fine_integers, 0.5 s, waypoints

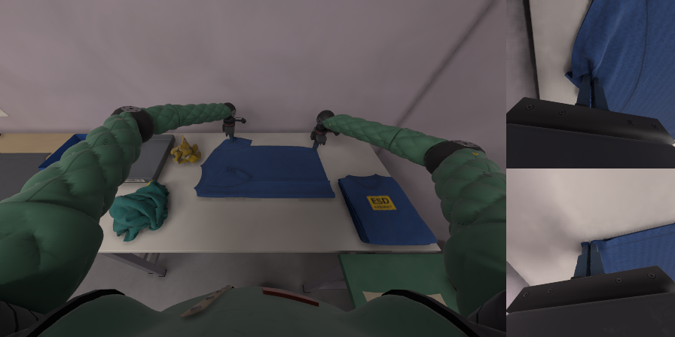R 920 -380 15, 1 0 -100, -100 0 -1, 3. L 997 138 15, 1 0 -100, -100 0 -1, 5. Base. Head 0 49. Camera 145 -2 722, 65 0 -76, 0 -100 0
91986,-37984,1476,-22168,22176,-123,318,99705,13780,1469,-22185,22195,-70,465,0,0,0,12,8487

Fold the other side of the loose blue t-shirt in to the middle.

90113,-38073,4002,-21617,21632,-1235,424,96142,13849,7014,-21581,21613,-1246,677,32,-22,-3,9,8486
